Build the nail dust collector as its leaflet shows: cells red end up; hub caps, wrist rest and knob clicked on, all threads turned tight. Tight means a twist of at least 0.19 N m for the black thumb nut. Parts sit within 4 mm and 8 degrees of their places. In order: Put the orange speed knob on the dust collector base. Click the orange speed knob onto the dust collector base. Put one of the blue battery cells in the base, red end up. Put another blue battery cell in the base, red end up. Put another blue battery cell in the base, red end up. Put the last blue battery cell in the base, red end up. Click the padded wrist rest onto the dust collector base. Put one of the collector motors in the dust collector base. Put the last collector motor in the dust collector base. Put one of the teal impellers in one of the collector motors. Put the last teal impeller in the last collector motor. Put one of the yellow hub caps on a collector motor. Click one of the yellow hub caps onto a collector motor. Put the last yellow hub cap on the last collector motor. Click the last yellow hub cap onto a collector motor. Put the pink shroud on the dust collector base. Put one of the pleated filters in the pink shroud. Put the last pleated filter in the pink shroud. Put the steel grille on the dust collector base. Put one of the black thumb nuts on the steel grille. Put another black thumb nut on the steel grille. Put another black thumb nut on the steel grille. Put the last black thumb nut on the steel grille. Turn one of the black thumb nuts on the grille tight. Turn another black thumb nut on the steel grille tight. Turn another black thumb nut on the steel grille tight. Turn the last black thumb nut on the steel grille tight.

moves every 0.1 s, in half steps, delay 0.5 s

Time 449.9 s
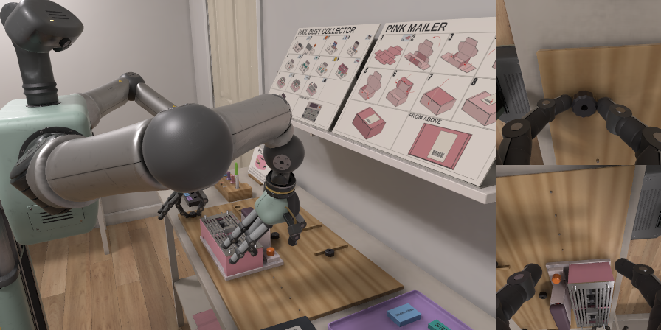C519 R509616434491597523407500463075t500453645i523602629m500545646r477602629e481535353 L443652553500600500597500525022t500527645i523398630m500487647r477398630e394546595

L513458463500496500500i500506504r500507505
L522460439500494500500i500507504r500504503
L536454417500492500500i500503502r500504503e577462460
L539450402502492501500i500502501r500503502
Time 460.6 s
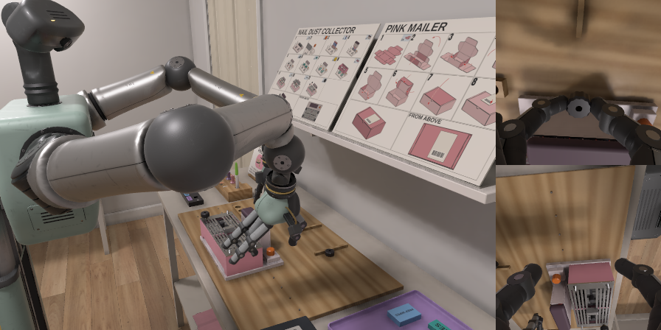C519 R509616434491597523407500463075t500453645i523602629m500545646r477602629e481535353 L513630511500600500539500408019t500520644i523412640m500483646r477415642e447529539

L446498423499428502500e505506487
L445498421499426502500i500497498r500502501e506498478
L443498420500424500500e506494471
L444500422500426500500e507496469
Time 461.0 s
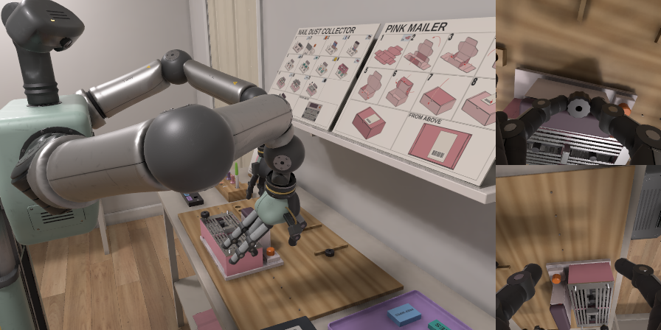C519 R509616434491597523407500463075t500453645i523602629m500545646r477602629e481535353 L508623503500600500561500421019t500520644i523416643m500483646r477419644e446527540

L446500423497426501500e509504468
L446498423497428501500i500501500e508498463
L451502434499436502500e508500463
L462504447500448500500
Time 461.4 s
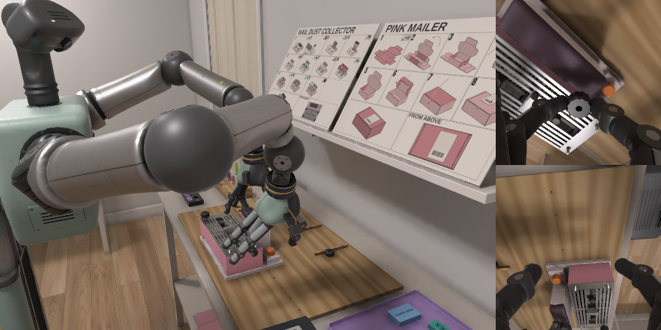C519 R509616434491597523407500463075t500453645i523602629m500545646r477602629e481535353 L497622486500600500593500464019t500520644i523415643m500483646r477421645e447527536

L474514466500466500500i500504502
L486528485499484502500i500505503
L495526497
L498512503
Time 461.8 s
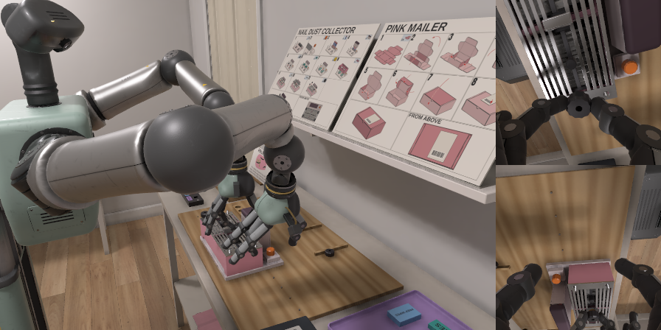C519 R509616434491597523407500463075t500453645i523602629m500545646r477602629e481535353 L485623469500600500599500516019t500520644i523414641m500483646r477422645e448526529

L498502503
L497498501
hold
L499500502
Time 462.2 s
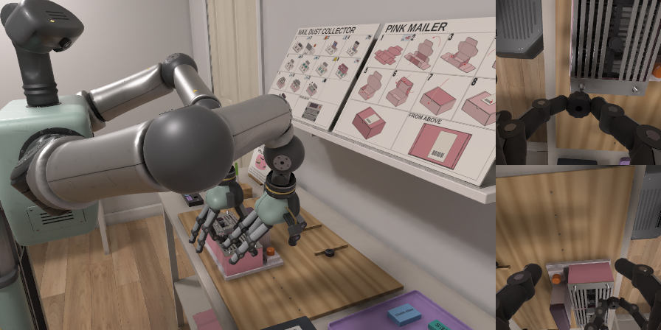C519 R509616434491597523407500463075t500453645i523602629m500545646r477602629e481535353 L481627463499600500593501537019t500520644i523417643m500483646r477422645e450530526

L501506503
L501508503
L501508503
L499506502501498498500
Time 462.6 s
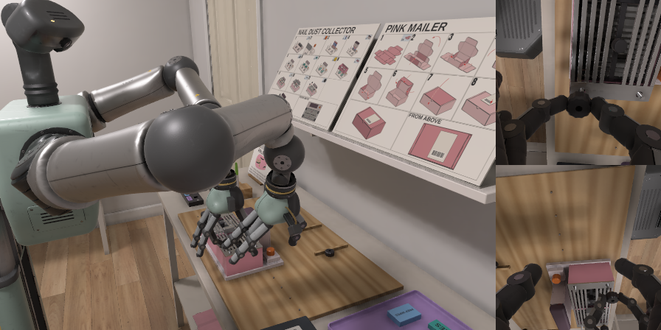C519 R509616434491597523407500463075t500453645i523602629m500545646r477602629e481535353 L481628463499600499593501537019t500520644i523419644m500483646r477422645e451531526

L497506501
L496504502500500500500
L496504502
L496508502
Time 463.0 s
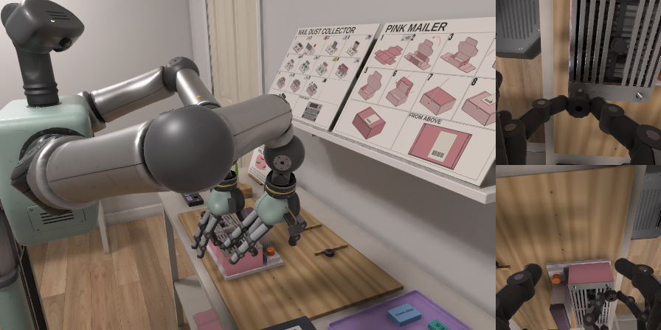C519 R509616434491597523407500463075t500453645i523602629m500545646r477602629e481535353 L482629463499600499593501537019t500520644i523419644m500483646r477422645e451532526

L497510501
L499508502
L497504501
L497498501
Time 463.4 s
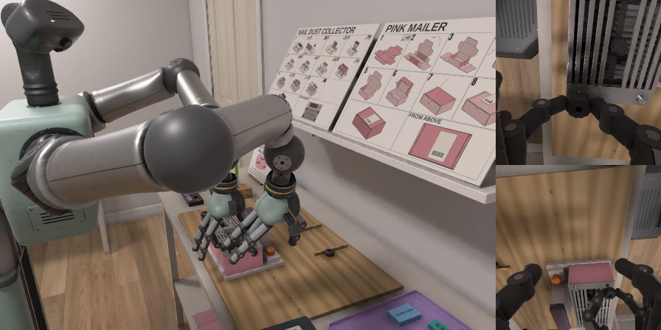C519 R509616434491597523407500463075t500453645i523602629m500545646r477602629e481535353 L482631463499600500593501537019t500520644i523419644m500483646r477422645e451532526

hold
hold
hold
hold
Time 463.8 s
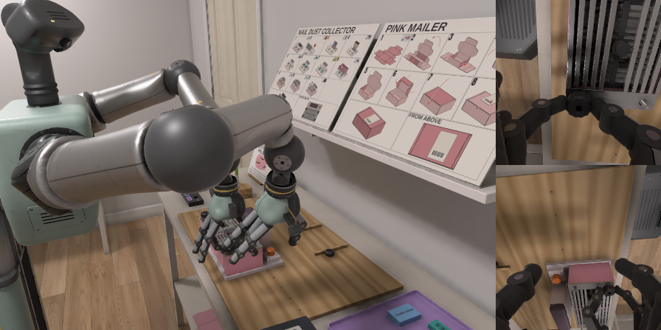C519 R509616434491597523407500463075t500453645i523602629m500545646r477602629e481535353 L482633464499600500593501537019t500520644i523419644m500483646r477422645e452533526

hold
R510506515502502501500t500501500m500499500 Lt500487495m500519492
R524516533504502500500t500505500m500496500 Lt500494498m500509497
R543528553509504501500t500508500m500492500 Lt500501500m500500501
R559536570512506503500t500511500m500489500 L498498499m500499500
R565540578512508503500t500512500m500488500 L498496499t500501500
R568542582513508501500t500512500m500488500e543522572 L497490501m500499499
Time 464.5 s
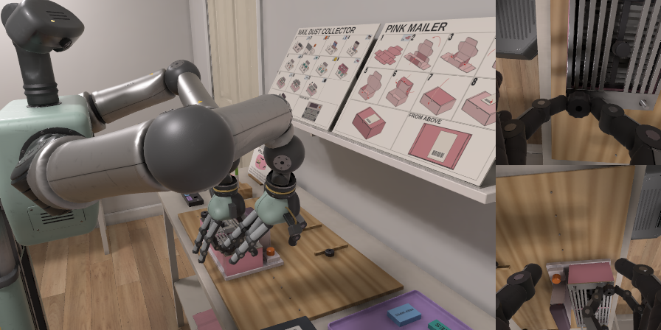C519 R510616435491597523407500463074t500453645i523602629m500545646r477602629e482535354 L482632464499600500593501537019t500520644i523419644m500483646r477422645e452533526

R566542581513506501500t500501500m500497500e539524572 L497472501t500502500m500499500
R565540578513506501500t500506499i500498502m500491498r500499501e536532573 L496456507t500506500i500496498m500494500r500496498
R568540582516508500500t500502500i500501500m500498500r500500499e532536575 L489460531498500499500t500510500i500488493m500490500r500486492
R568542582516508500500t500505500m500497500e528542577 L482472561497500498500t500512500i500484490m500488500r500483489
